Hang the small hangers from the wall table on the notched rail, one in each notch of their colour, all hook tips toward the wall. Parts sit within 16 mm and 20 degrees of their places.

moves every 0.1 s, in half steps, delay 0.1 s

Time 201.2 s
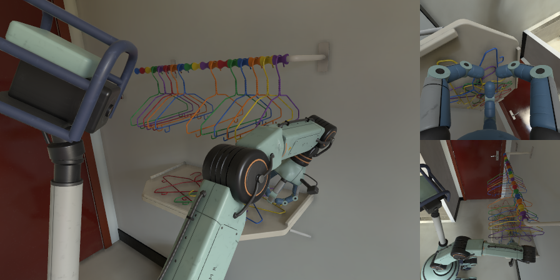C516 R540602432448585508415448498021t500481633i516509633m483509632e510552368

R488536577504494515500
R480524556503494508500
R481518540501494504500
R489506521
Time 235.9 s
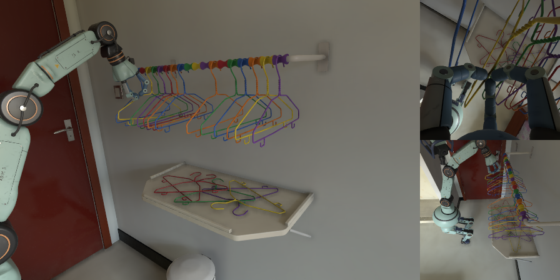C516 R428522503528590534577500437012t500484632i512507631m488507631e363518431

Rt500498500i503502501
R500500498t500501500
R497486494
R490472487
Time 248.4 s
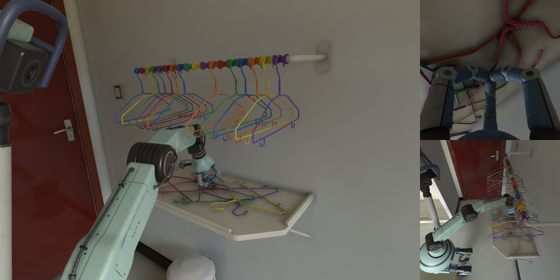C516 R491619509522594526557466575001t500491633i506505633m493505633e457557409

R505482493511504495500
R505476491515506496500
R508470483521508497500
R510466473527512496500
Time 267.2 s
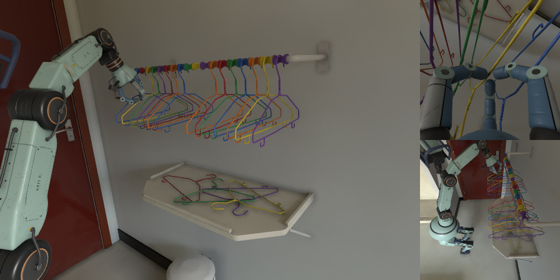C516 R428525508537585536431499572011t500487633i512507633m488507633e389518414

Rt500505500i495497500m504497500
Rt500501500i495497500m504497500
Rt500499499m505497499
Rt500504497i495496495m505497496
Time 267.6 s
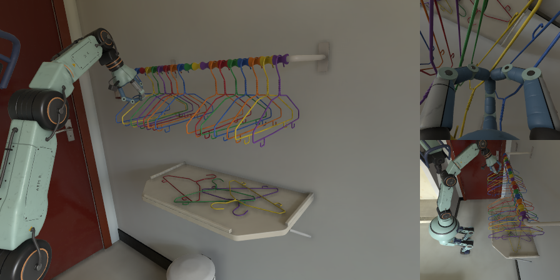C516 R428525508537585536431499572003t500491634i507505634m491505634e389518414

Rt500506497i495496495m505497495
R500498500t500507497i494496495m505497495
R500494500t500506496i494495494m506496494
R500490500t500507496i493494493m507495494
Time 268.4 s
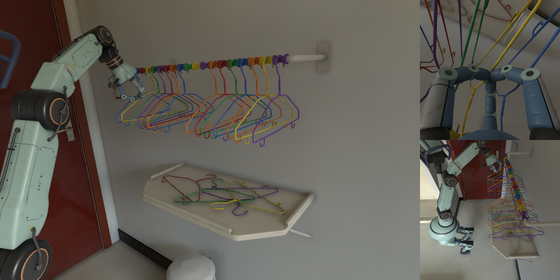C516 R428523508537586536431499572001t500491633i506505634m493505634e389519416

hold
Rt500509494i489492490m511492490
Rt500510493i488491489m512492489
hold
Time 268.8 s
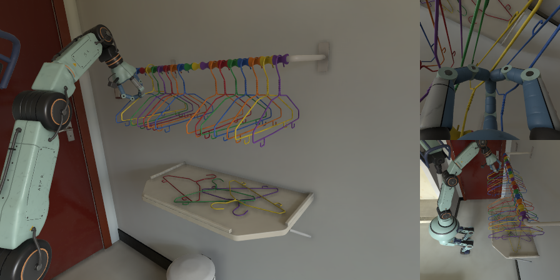C516 R428523508537586536431499572001t500491633i506505633m493505633e389519417

R500498498500496500500t500511493i487490488m512491489
R501498496500492500500t500511492i487490487m513491488
R503496494500488502500
R503496490500486502500t500512491i486489485m514490486
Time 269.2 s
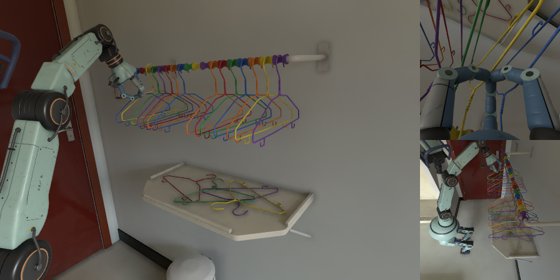C516 R428522508536586537429500570001t500492633i505506633m493506633e389519416

R503502490500486502500
R503508490500490502500t500513490i484489484m515489485
R503512496
R500512500t500514490i483488483m516489484
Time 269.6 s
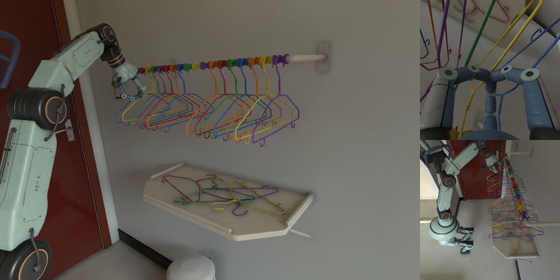C516 R429523506531586540423499563000t500492633i505506633m494506633e390518412

Rt500514489i483488482m517488483
hold
Rt500515488i482487480m518488481
hold
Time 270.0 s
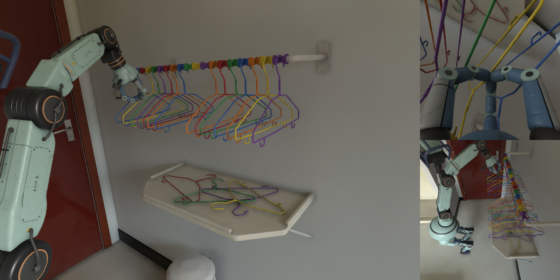C516 R429524506531586540422499563000t500492632i505506633m494506633e390517411

hold
Rt500510492i488490486m512491487
Rt500498498i501497495m500498495
R500502502t500490501i510503499m491503499
R498502502t500489501i512504500m489504500
R498502502t500490502m490504502
Rt500497500i505502501m495502501
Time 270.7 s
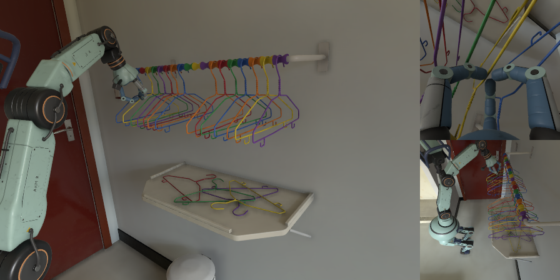C516 R429525506531586540422499563013t500484633i512507631m488507631e390517411

R500500502i501501501m499501501
R498498502
R495488495
R490474487
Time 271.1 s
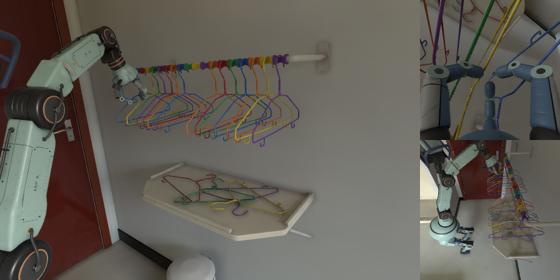C516 R429525506531586540422499563022t500481633i516510633m483510633e390517411

R484468472501508504500
R482472457505518509500
R486494442507534511500
R489518432510546515500
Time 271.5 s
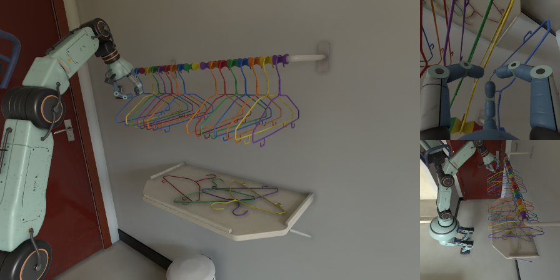C516 R426519501531587540427495568022t500481633i516510633m484510633e389516408

R489536428512550518500
R490544426512550516500
R488548426512550516500
R490550426512550516500
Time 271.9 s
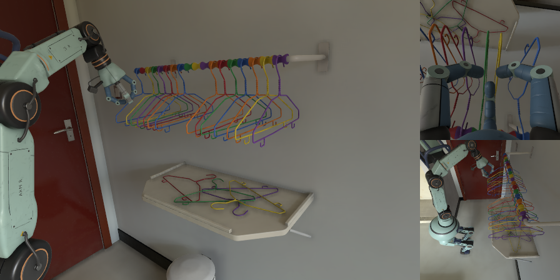C516 R423526485534587535457481588022t500481633i516510633m484510633e386511388

R493556430514550514500
R496558437514550514500
R502554452512546514500
R506548467511540512500
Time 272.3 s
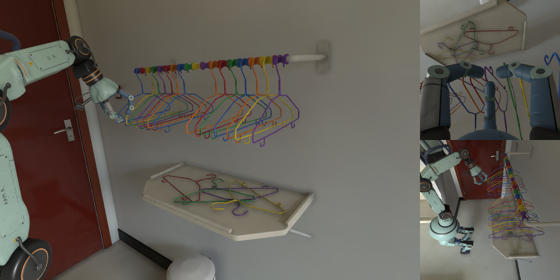C516 R422538470538587532495468595022t500481633i516510633m484510633e383511369

R509538479507530507500
R510528489505522505500
R506514497
hold
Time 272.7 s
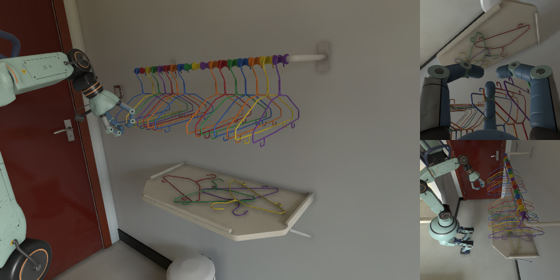C516 R424546464539587528520462590022t500481633i516510633m484510633e381511364

R500500500500500500500
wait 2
B500496500
B500489500
B500482500
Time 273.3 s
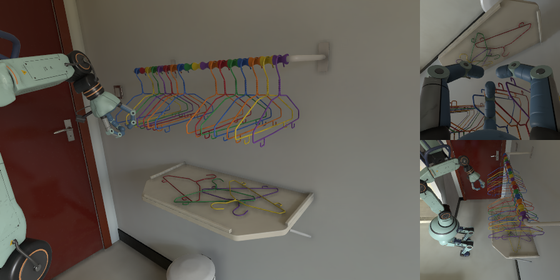C516 R424547464540587528521462590022t500481633i516510633m484510633e381511364

B500476501
R500500498 B500472501
B500468500
B500467500
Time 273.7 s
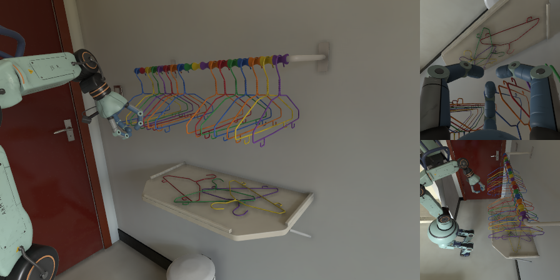C516 R433547457540587528520462590022t500481633i516510633m484510633e389511358

B500468501
B500470501
B500474500
B500479500
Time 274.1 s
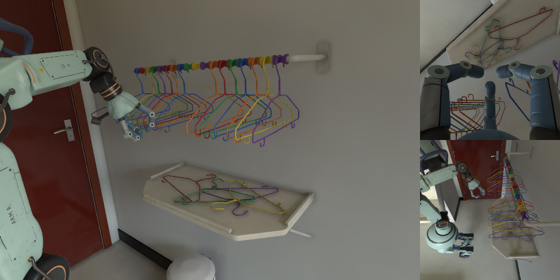C516 R444547448539587528520462590022t500481633i516510633m484510633e401511349

B500486500
B500493500
hold
hold
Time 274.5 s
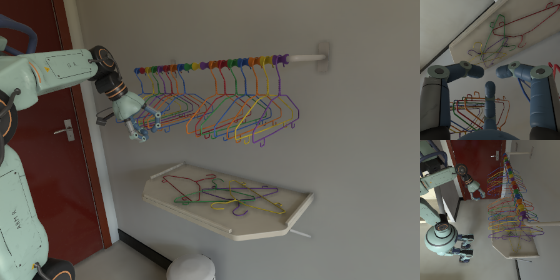C516 R449547445539587528520462590022t500481633i516510633m484510633e406511345

hold
hold
R502502500500502500500
R512512502502508502500
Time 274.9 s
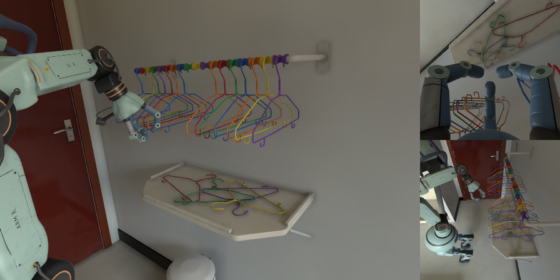C516 R448547445539587528521462590022t500481633i516510633m484510633e406511345

R524526501504518503500
R540544503503528504500
R556558505507536509500
R569572509509544509500
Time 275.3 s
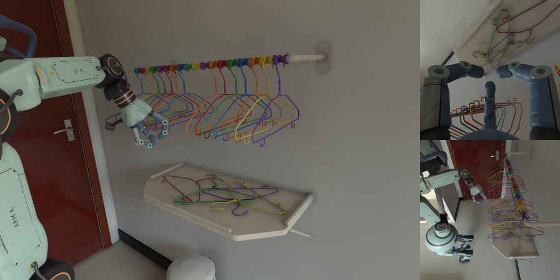C516 R455554446541588524536460584022t500481633i516510633m484510633e404511348

R575580514511550510500
R578584522513550512500
R578584533515548512500
R579578541515546512500
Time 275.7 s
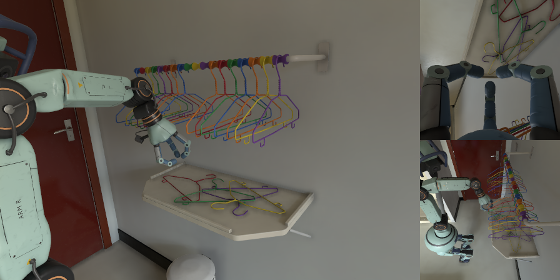C516 R472572449540590517567459562022t500481633i516510633m484510633e404510361

R583576545515544512500
R588576550515542510500
R589574556511540506500
R582572563508536503500
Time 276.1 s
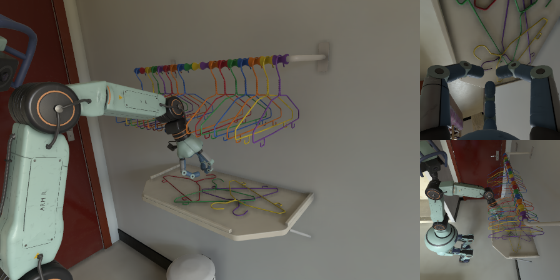C516 R490588459537592513586461532022t500481633i516510633m484510633e415514380

R576576569504532501500
R560572565502528498500
R547566559501524496500
R534552547501516496500
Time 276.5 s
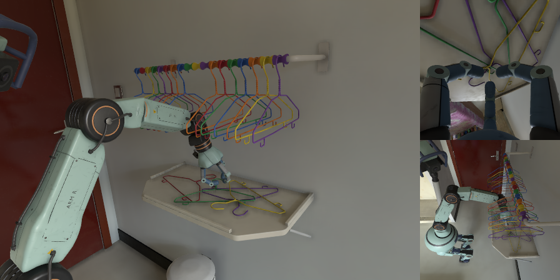C516 R505604473538592506592462509022t500481633i516510633m484510633e429525400

R522536531501510496500
R510518515500506498500
hold
hold
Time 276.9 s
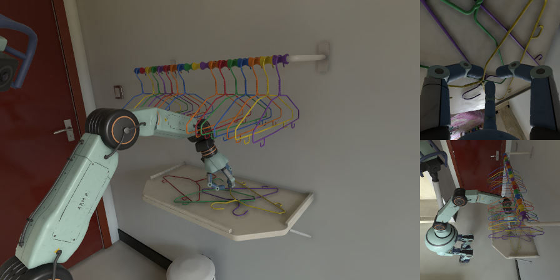C516 R510611478539592503592461503022t500481633i516510633m484510633e435532409

hold
hold
R502506502
R503514504498504498500
R507522509498506498500
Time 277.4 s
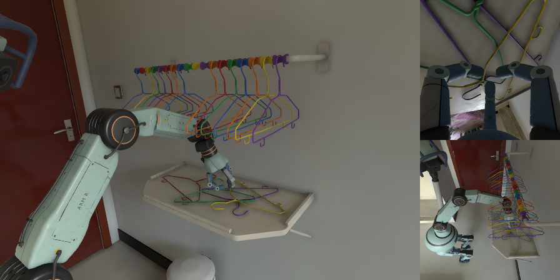C516 R510611478539592503592460503022t500481633i516510633m484510633e435533409

R509528511498506498500
R511526510498506498500
R509524509496504497500
R507516507498504500500
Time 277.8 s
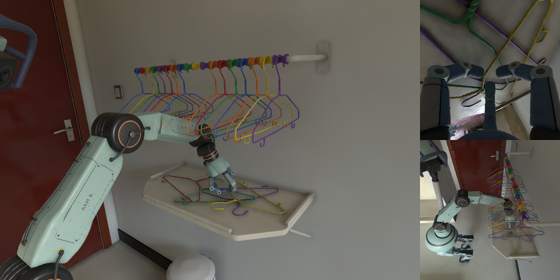C516 R512617480541591500591459499022t500481633i516510633m484510633e437537413

R506512503
R502506500500502500500
R500504500
hold
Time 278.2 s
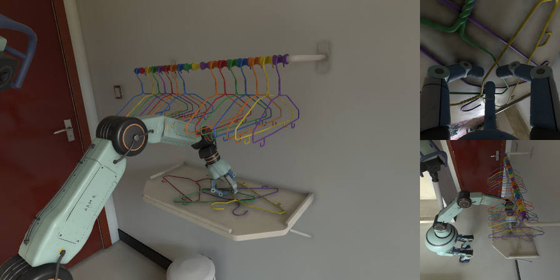C516 R513619481541591498591459498022t500481632i516510633m484510633e438539415

hold
Rt500505501i495497500m504497500
hold
Rm505497500
Rt500504500i495497500m505497500
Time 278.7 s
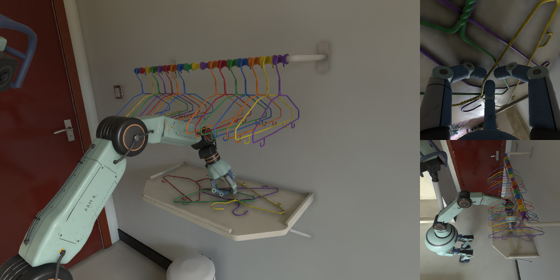C516 R513620481541591498591459497013t500486633i512507633m487507633e439539415

Rt500504500i495497500m505498500
Rt500505500i495497500m505497500
Rt500502500i495497500m505497500
Rt500499499i495497499m505497499
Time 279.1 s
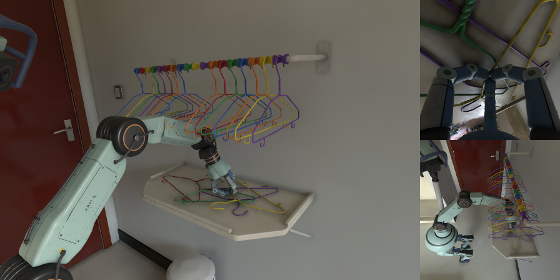C516 R513620481541591498591459497003t500490633i508505634m492505633e439539415

Rt500504497i495497496m505497496
Rt500505497i496497495
R500500500i495497495m505497495
R498494498498498500500t500505497i494496495m506496495
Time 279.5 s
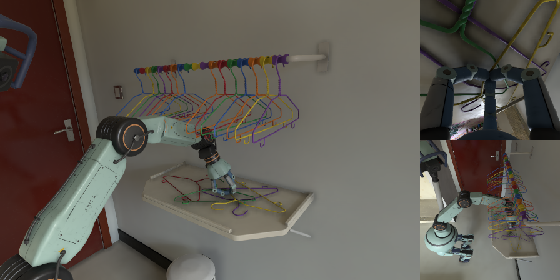C516 R513620481541591498591459497002t500490633i507505633m493505633e438539415

R499488496498496500500t500506497
R499484494498496500500i493495494m507495494
R499480492498496500500t500507496i492494493m508495493
R499474490496492501500
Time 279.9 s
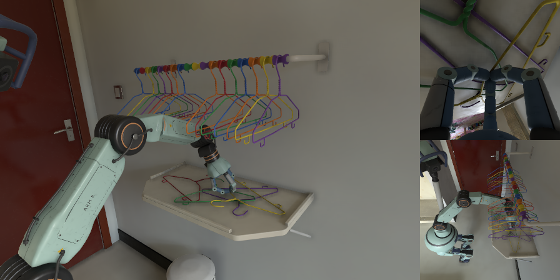C516 R512617480541591498591459501001t500491633i506505633m493505633e438538414

R498464484494488501500t500507495i491493492m509494492
R495448477494484501500
R488432468492478503500t500508495i489492491m511493491
R479422461489470505500t500509494i489492490m511493490
